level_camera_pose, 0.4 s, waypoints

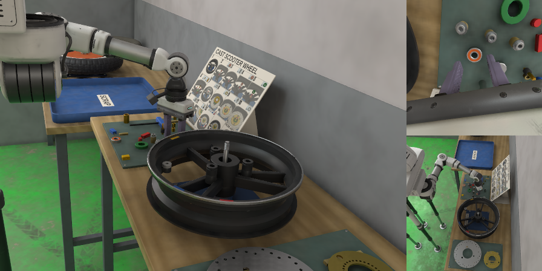R -51 492 1112, 0 100 -1, -78 1 62, 44. Base. Camera 541, 3 40 92, 100 -8 0
R487623528500600499422501562044 B500500500

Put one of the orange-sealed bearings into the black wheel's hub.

R487631528500600500422500562044
